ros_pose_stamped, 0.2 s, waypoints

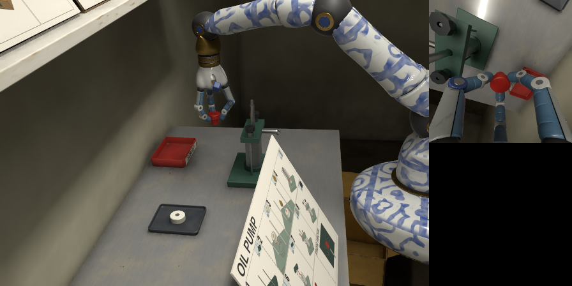R 625 -13 184, -1 0 -100, 100 6 -1, 30, tips 0 -23 146, 19 11 146, -20 11 146. Base. Camera 116 1060 721, 38 -80 -47, -92 -40 -8
pose: {position: {x: 0.6251, y: -0.0128, z: 0.1840}, orientation: {x: -0.684, y: -0.729, z: 0.001, w: 0.004}}
gripper: {position: 0.0296}
thumb: {thumb_x: 0.0000, thumb_y: -0.0233, thumb_z: 0.1457}
index: {index_x: 0.0195, index_y: 0.0113, index_z: 0.1456}
middle: {middle_x: -0.0199, middle_y: 0.0109, middle_z: 0.1461}
base: {forward: 0.0000, left: 0.0000, turn_left: 0.000}

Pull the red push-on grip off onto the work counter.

pose: {position: {x: 0.6406, y: -0.0110, z: 0.1347}, orientation: {x: -0.718, y: -0.696, z: -0.003, w: 0.002}}
gripper: {position: 0.0142}
thumb: {thumb_x: 0.0000, thumb_y: -0.0105, thumb_z: 0.1405}
index: {index_x: 0.0055, index_y: 0.0033, index_z: 0.1385}
middle: {middle_x: -0.0039, middle_y: 0.0017, middle_z: 0.1381}
